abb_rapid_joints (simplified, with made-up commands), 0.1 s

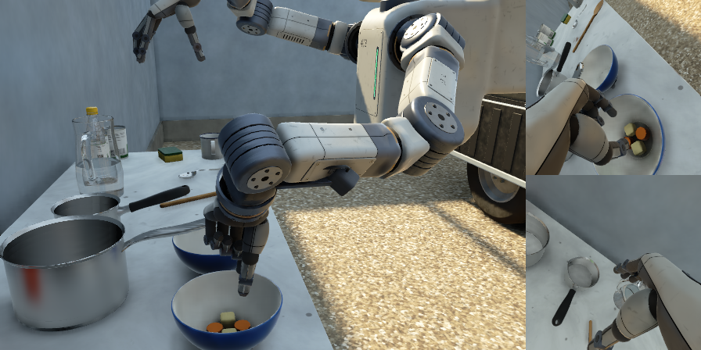R joints 104 12 -71 79 65 -98 61, 517 10 373, 0 0 -100, 100 0 0, 96, tips 15 -12 123, 21 106 124, 4 106 125, -13 107 122, -28 104 102. L joints 41 54 -13 52 86 -105 -109, 418 410 103, 11 -1 -99, 1 100 -1, 21, tips 15 -22 124, 15 -72 125, 6 -43 74, -10 -40 66, -22 -39 59. Torso joints 530. Camera 461 919 403, -13 -94 -30, -99 14 -1
T_ROB_R: MoveAbsJ [103.6,12.3,-71.0,79.4,64.8,-98.3,61.5], v10, fine, tool0;
T_ROB_R: g_MoveTo 96.0;
T_ROB_R: Set_thumb [14.9,-12.0,123.1];
T_ROB_R: Set_index [21.1,105.6,124.2];
T_ROB_R: Set_middle [3.9,106.3,125.3];
T_ROB_R: Set_ring [-12.6,106.7,121.6];
T_ROB_R: Set_little [-28.2,104.3,102.2];
T_ROB_L: MoveAbsJ [40.6,53.9,-12.9,52.1,86.3,-105.1,-108.6], v10, fine, tool0;
T_ROB_L: g_MoveTo 21.1;
T_ROB_L: Set_thumb [14.7,-21.6,124.3];
T_ROB_L: Set_index [15.0,-71.9,125.4];
T_ROB_L: Set_middle [6.2,-43.4,74.0];
T_ROB_L: Set_ring [-10.1,-40.3,65.7];
T_ROB_L: Set_little [-21.5,-39.2,59.4];
Set_torso [530.4];

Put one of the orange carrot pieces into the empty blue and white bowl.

T_ROB_L: MoveAbsJ [40.8,53.7,-13.1,51.4,86.1,-105.3,-109.2], v30, fine, tool0;
T_ROB_L: g_MoveTo 21.0;
T_ROB_L: Set_thumb [14.7,-21.2,124.5];
T_ROB_L: Set_index [14.7,-72.1,125.4];
T_ROB_L: Set_middle [6.1,-43.4,74.1];
T_ROB_L: Set_ring [-10.2,-40.3,65.8];
T_ROB_L: Set_little [-21.2,-39.3,59.4];
